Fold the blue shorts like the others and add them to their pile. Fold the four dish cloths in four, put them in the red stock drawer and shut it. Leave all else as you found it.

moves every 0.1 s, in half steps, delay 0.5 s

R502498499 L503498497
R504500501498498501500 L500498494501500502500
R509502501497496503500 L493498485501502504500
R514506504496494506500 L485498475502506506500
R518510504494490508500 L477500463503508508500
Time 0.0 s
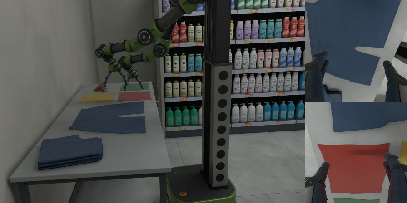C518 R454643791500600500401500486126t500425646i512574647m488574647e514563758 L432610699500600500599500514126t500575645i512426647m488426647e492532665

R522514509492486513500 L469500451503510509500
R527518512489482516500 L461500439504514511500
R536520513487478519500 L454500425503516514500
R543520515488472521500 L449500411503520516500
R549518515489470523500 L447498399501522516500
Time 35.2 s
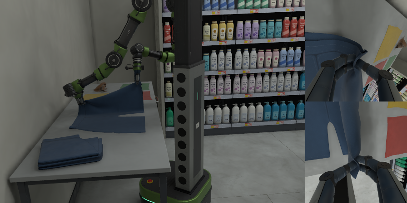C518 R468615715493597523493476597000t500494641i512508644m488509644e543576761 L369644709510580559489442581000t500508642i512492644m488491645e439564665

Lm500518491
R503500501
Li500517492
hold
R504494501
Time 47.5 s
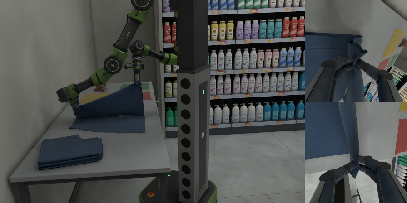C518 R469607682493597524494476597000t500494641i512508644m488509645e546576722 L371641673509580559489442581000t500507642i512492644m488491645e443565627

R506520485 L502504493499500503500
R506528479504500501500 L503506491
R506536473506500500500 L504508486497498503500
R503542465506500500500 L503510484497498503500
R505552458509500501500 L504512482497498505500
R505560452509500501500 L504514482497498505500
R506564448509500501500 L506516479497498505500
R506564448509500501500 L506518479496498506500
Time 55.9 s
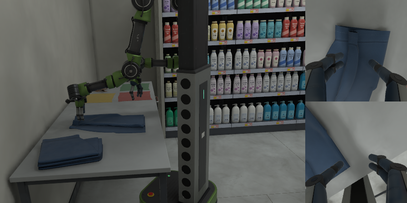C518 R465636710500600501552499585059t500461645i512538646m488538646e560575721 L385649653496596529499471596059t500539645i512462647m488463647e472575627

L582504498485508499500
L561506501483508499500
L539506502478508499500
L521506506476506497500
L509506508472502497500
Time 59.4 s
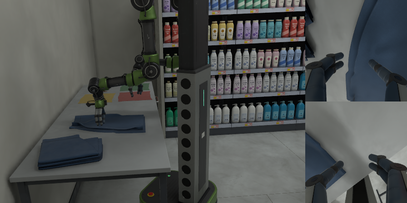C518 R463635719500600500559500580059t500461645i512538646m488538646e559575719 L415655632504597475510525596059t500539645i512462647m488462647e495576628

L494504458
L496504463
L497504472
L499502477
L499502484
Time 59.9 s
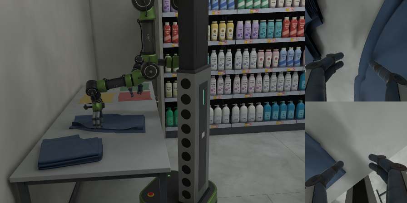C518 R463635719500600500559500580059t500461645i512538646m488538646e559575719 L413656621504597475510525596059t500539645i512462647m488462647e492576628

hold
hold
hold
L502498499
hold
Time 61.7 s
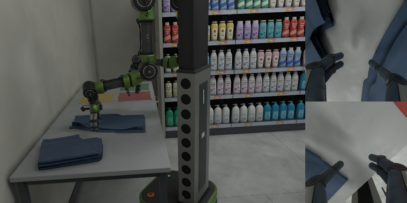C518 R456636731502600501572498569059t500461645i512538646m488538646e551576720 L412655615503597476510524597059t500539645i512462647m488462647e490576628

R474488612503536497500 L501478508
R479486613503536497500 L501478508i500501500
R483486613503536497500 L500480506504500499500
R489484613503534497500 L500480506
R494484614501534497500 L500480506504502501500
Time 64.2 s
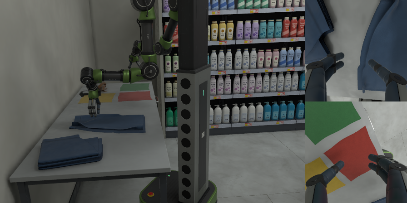C518 R459617843510599494590488458057t500463645i512537646m488537646e517560766 L411635623502599487515512598057t500538645i512464647m488463647e492576629

R573460581502528499500 L504480505
R577460578502528499500 L503480503503502501500
R577458573502528499500 L505480503503504501500
R575460566502526499500 L505482503
R568464557502524499500 L503482503
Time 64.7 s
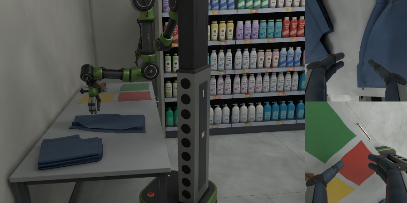C518 R472609862509599493579488440056t500463645i512536646m488536646e519553777 L411631624502599489517510598056t500537645i512464647m488464647e492576629

R560470547502520499500 L503486503502502499500
R551474538502516499500 L503488501
R539478527502512499500 L502492499502502499500
R529482518502508499500 L502494499
R518488509 L501496497
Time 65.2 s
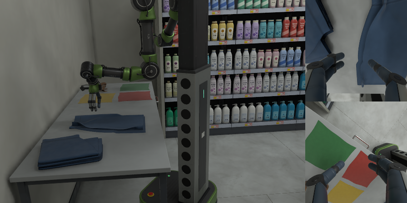C518 R487602877508599492566489426056t500463645i512536646m488536646e523546787 L412627626501600490519509598056t500537645i512464647m488464647e493576629

R509492503
hold
hold
hold
hold
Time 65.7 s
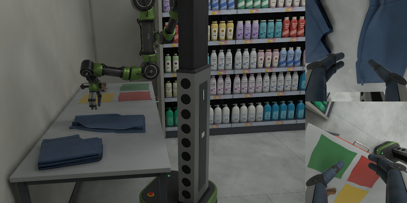C518 R495598883507599492559489420056t500463645i512536646m488536646e526543791 L412625626501600491520508598056t500537645i512464647m488464647e492576629

hold
R500496494 L499502496
hold
R498496494
L501500496
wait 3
B499500502
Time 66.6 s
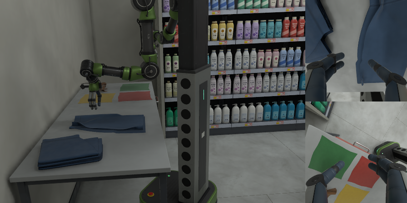C518 R495597883507599492559489420056t500463645i512536646m488536646e526543790 L412625626501600491520508598056t500537645i512464647m488464647e492576629

B496502509
B491505520
B485508532
B480510543
B475513553
R504494492 B472514562
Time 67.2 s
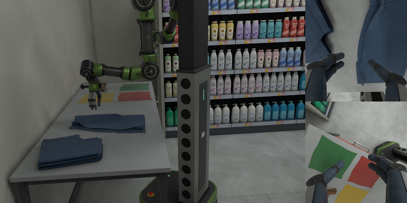C518 R494598883507599492560489420056t500463645i512536646m488536646e525543790 L412625625501600491520508598056t500537645i512464647m488464647e493576628

B469515568
B466516573
B464517576
B464517578
B465516577
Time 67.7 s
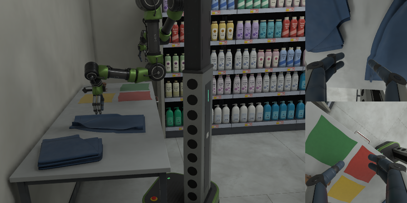C518 R467597865508599493571489431056t500463645i512536646m488536646e511544775 L426625597503600491505508600056t500537645i512464647m488464647e507576610

B466516573
B469515568
B472514562
B475512555
B480510545
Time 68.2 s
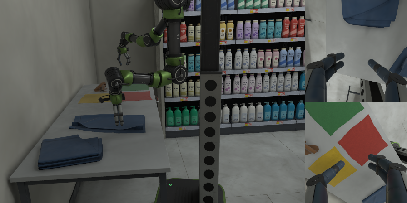C518 R426597821510599496588489453056t500463645i512536646m488536646e493543748 L461625553505600493476508597056t500537645i512464647m488464647e536576588

B485508534
B490505522
B495503510
B501506506
B506516511
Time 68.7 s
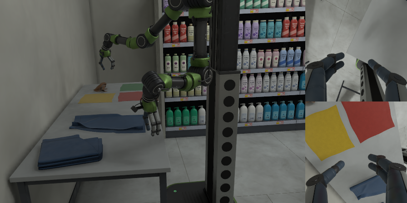C518 R403597777511599499596489475056t500463645i512536646m488536646e484543723 L500625525506600494454508589056t500537645i512464647m488464647e562576577

B510529520
B514541528
B516551535
B518557540
B518559541
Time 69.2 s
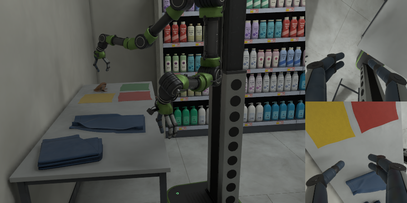C518 R397598764511599499598489481056t500463645i512536646m488536646e482543714 L510625518507600494449509585056t500537645i512464647m488464647e567576573

B518556540
B516551536
B513543531
B510533524
B507520515
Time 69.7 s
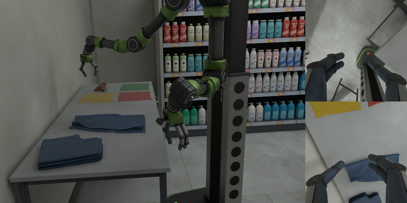C518 R379597713511599501599489494056t500463645i512536646m488536646e469544672 L522626483508600496439508578056t500537645i512464647m488464647e572576544

hold
hold
hold
hold
hold
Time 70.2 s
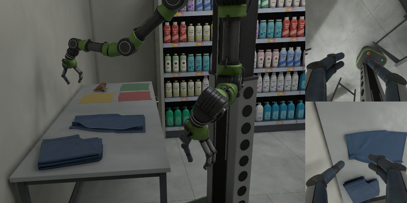C518 R369597665511599502599489505056t500463645i512536646m488536646e463543639 L537626454508600497430508571056t500537645i512464647m488464647e579576523

hold
hold
hold
hold
hold
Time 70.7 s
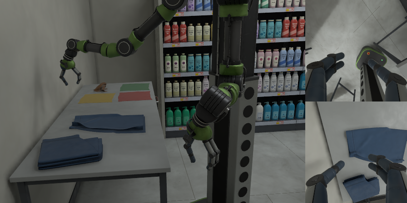C518 R368598666511599501599489506056t500463645i512536646m488536646e462543640 L537625455508600496430509571056t500537645i512464647m488464647e579576523

hold
hold
hold
hold
R504504499e498504501 L504506499e499506498
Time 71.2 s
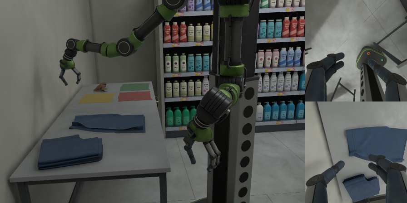C518 R368597665511599502599489506056t500463645i512536646m488536646e462543639 L537625453508600496430508571056t500537645i512464647m488464647e579576522

R504516501e498516501 L502516499e499518498
R504530501e498530501 L503530501e499532498
R502542499e498542501 L502544499e499544498
R502554499e497550499 L502558499e500552500
R501562497e497554499 L502566499e500556500
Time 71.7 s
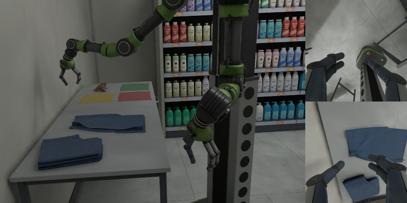C518 R368597665511599502599489506056t500463645i512536646m488536646e462543639 L537625454508600496430508571056t500537645i512464647m488464647e579576522

R504562499e498556501 L502566499e500556500
R504558499e498554501 L504562499e500556500
R504556499e498554501 L504558499e499554498
R504552499e498552501 L504552499e499554498
R502550499e498552501 L502552499e499554498
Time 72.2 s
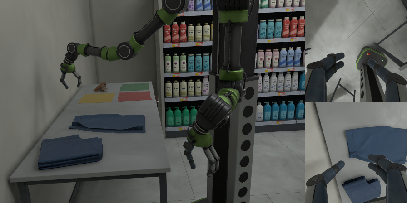C518 R368606665511599502599489506056t500463645i512536646m488536646e462552639 L537633454508600496430508571056t500537645i512464647m488464647e579585522

R502548499e498552501 L502550499e499554498
R502550499e498552501 L502554499e499554498
R504552499e498552501 L502554499e499554498
R504552499e498552501 L502554499e500554500
R504550499e498552501 L502554499e500554500
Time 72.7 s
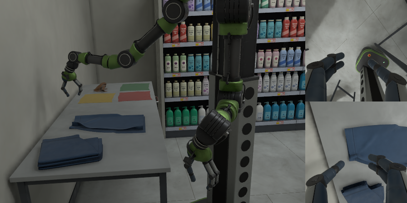C518 R368618665511599502599489506056t500463645i512536646m488536646e463563639 L537646454508600496430508571056t500537645i512464647m488464647e579596522

R502548499e498552501 L502552499e499554498
R502548499e498552501 L503552501e499554498
R502550499e498552501 L502552499e499554498
R504550499e498552501 L502552499e499554498
R504548499e498552501 L502550499e499554498
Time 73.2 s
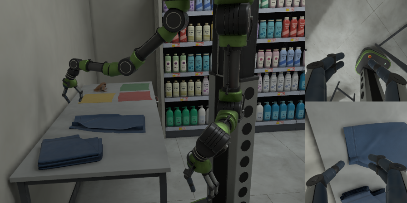C518 R368629665511599502599489506056t500463645i512536646m488536646e463574639 L537657454508600496430508571056t500537645i512464647m488464647e579607522

R504542499e498552501 L502544499e499554498
R502530499e498542501 L504532499e499544498
hold
hold
L502502499
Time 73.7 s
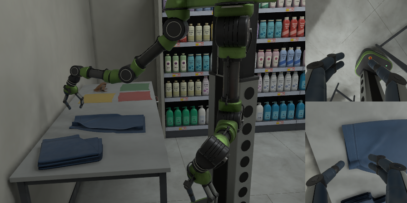C518 R368640665511599502599489506056t500463645i512536646m488536646e463585639 L537668454508600496430508571056t500537645i512464647m488464647e579618522

hold
hold
R502508499
R501516497
R501530496
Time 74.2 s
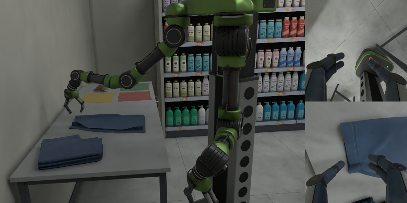C518 R368645665511599502599489506056t500463645i512536646m488536646e462591639 L537672454508600496430508571056t500537645i512464647m488464647e579624522

R500540494
R498546494
R498548494
R498548494
R498548494
R498542494
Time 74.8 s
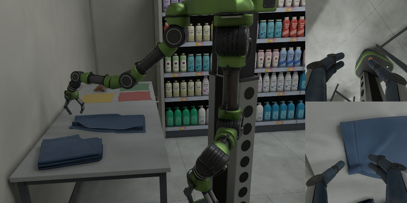C518 R368648665511599502599489506056t500463645i512536646m488536646e462590639 L537673454508600496430508571056t500537645i512464647m488464647e579623522

R501532496
R501520497501498502500
hold
hold
hold
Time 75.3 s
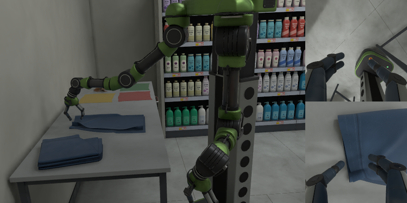C518 R367659664511599502599489506056t500463645i512536646m488536646e460588639 L537673454508600496430508571056t500537645i512464647m488464647e579623522

hold
hold
R502500499
R504502499
R504504499
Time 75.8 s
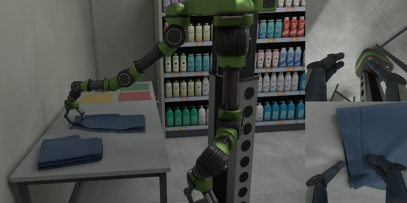C518 R367662663510599502599490506056t500463645i512536646m488536646e460588639 L537673454508600496430508571056t500537645i512464647m488464647e579623522

R504504499
R504504499
R504506499t500499500
hold
R504504499499500498500
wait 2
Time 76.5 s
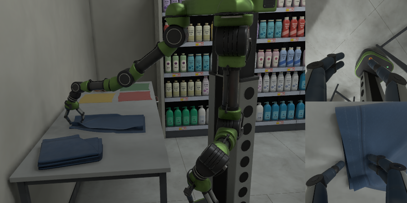C518 R367663663510599502599490506055t500464645i512536646m488536646e460588639 L537673454508600496430508571056t500537645i512464647m488464647e579623522

hold
Rt500498501
hold
Rt500497501
hold
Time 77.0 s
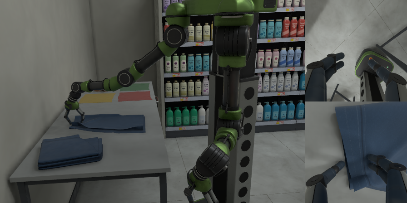C518 R367663663510600502599490506055t500464645i512536646m488536646e460587639 L537673454508600496430508571056t500537645i512464647m488464647e579623522

R504506501
hold
hold
Rt500496500
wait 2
Rt500501500i500499500m500499500
R508506499t500508499i500494499m500494499
Rt500515497i500488498m500488498
R512504498t500525493i500481496m500481496
R513502500499500496500t500524493i500480496m500480496
R510500499t500519494i500482496m500483496
R508502499501500496500t500509499i500489499m500490499
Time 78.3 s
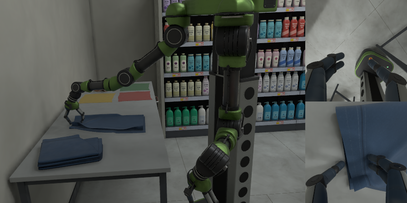C518 R366663663510600502599490507053t500465645i512535646m488535646e459587639 L537673454508600496430508571056t500537645i512464647m488464647e579624522

R508502499t500500503i500496501m500496501
R506502500t500497503i500499501m500499501
R508504499501500496500t500492504i500503502m500503502
R510504499t500488504i500506502m500507502
R510504499501500496500t500488504i500508503m500508503
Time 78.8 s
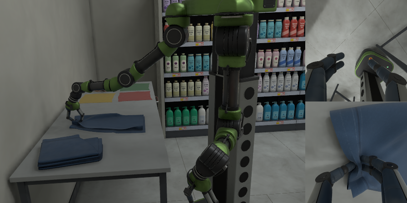C518 R368664663512599501599488507006t500492638i512515643m488515643e460588639 L537673454508600496430508571056t500537645i512464647m488464647e579624522

R512504498499500496500t500492503i500506503m500506503
R510506499499500496500t500493503m500504502
R510508499500500494500t500499501i500499500m500499500
R510508499t500509497i500491497m500492497
R513510500500500494500t500518492i500484494m500484494
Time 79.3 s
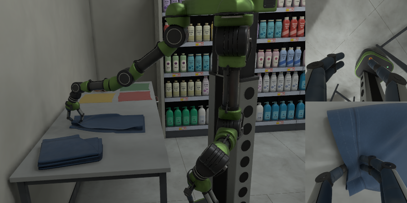C518 R369664663514599502599486506018t500483643i512518645m488518645e459587639 L537673454508600496430508571056t500537645i512464647m488464647e579623522

R513508500500500494500t500526487i500479491m500479491
R511502501500500494500i500482492m500482493
R510502499500500494500t500517492i500484494
R510504499500500494500m500485495
R510504499500500494500
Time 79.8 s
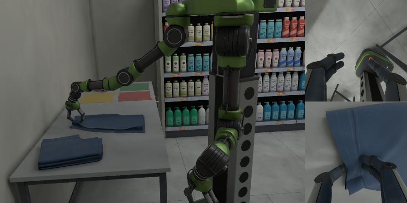C518 R370664663517599502598483506011t500487642i512515645m488516644e459586639 L537673454508600496430508571056t500537645i512464647m488464647e579624522

R512504498t500517492i500485494m500485494
R512504498i500484494m500484494
R510506499t500518491
Ri500484493
R508506499i500483493m500483493
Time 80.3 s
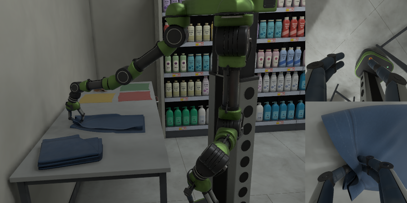C518 R371664664521598502598479506002t500492641i512511644m488511644e457584640 L537673454508600496430508571056t500537645i512464647m488464647e579623522

Rt500519490
hold
R508508499
hold
hold
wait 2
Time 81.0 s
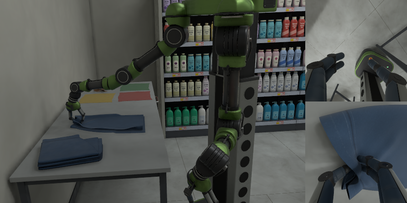C518 R372664664522598502597478506001t500492641i512510644m488511644e457584640 L537673454508600496430508571056t500537645i512464647m488464647e579623522

R510502499
R515496499
R521486499
R525476500501500502500
R530464503
R537454502
R545446502501500504500
R553442501501500508500i500483492
R560440503499500511500
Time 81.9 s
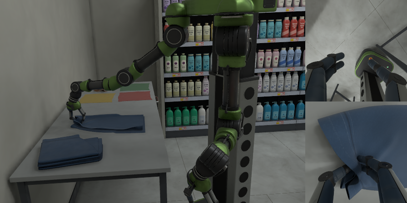C518 R374663664522597502597478506001t500492641i512510644m488511644e461589639 L537673454508600496430508571056t500537645i512464647m488464647e579624522

R565438504499500511500
R565440504499500511500
R565440504497500511500t500520489
R565444504497500509500m500483492
R565444504497500511500
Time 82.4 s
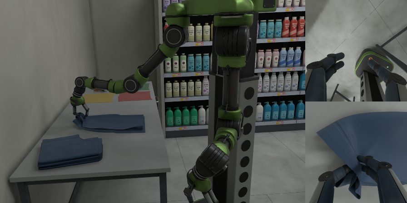C518 R382654664518598503598481506001t500492641i512510644m488510644e473601637 L537673454508600496430508571056t500537645i512464647m488464647e579624522

R562448502497500516500
R560448503496500520500
R560450503496500525500
R560452503496500527500
R560454503495500529500
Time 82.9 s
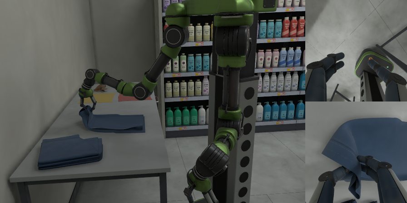C518 R394642665510599502599490506001t500492642i512510644m488510644e485610636 L537673454508600496430508571056t500537645i512464647m488464647e579623522

R558454504495500529500
R558454504496500531500
R556456504496500531500
R556458502496500531500
R553460501495500529500
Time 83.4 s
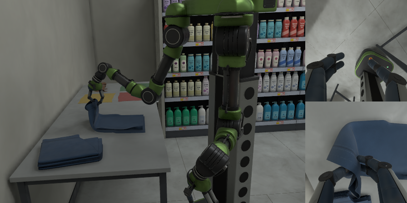C518 R406632666494600499600506507001t500491642i512509644m488510644e498616634 L537673454508600496430508571056t500537645i512464647m488464647e579624522

R549462502496500527500
R545468502496500525500
R537472502497500522500
R530478503497500518500
R524482503498500513500
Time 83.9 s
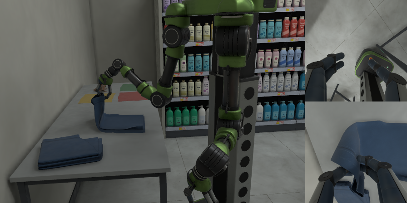C518 R417623667472596496596528506001t500491642i512509644m488510644e512621631 L537673454508600496430508571056t500537645i512464647m488464647e579624522

R520488502497500511500
hold
hold
hold
hold
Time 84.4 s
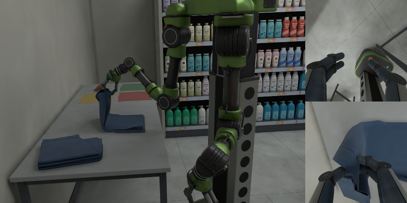C518 R424617667457590494590543505001t500491642i512509644m488510644e520623627 L537673454508600496430508571056t500537645i512464647m488464647e579624522

hold
hold
hold
R503500501
hold
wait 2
